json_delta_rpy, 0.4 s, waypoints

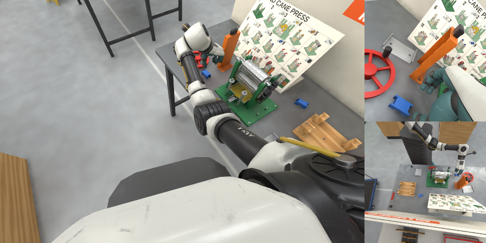R 617 -306 95, 1 -4 -100, 34 -94 4, 43, tips 15 18 124, 23 76 125, 6 76 125, -10 40 66, -21 39 60. Base. Camera 70 -19 638, 44 -12 -89, -25 -97 1

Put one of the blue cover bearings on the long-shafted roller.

{"arm": {"position": {"x": 1.1, "y": -0.3, "z": -10.8}, "rotation": {"roll": 0.6, "pitch": -0.1, "yaw": -0.5}, "grip": 0.46, "thumb": {"thumb_x": 0.1, "thumb_y": -0.8, "thumb_z": 0.1}, "index": {"index_x": 0.0, "index_y": 0.3, "index_z": 0.0}, "middle": {"middle_x": 0.0, "middle_y": 0.2, "middle_z": 0.4}, "ring": {"ring_x": -0.1, "ring_y": 0.1, "ring_z": -0.3}, "little": {"little_x": 0.4, "little_y": 0.0, "little_z": 0.2}}, "base": {"forward": 0.1, "left": 0.1, "turn_left": 0.0}}
